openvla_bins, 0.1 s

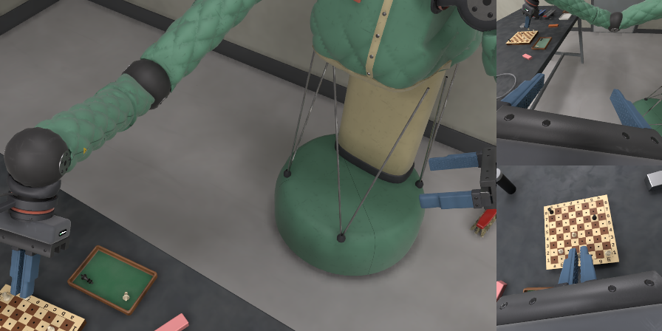R -348 187 803, -20 96 21, -95 -24 21, 6. L 292 25 823, -87 10 49, 40 -46 80, 110. Camera 804, 0 -67 -74

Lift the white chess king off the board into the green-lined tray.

137 122 129 132 128 127 10 128 128 128 128 128 128 255
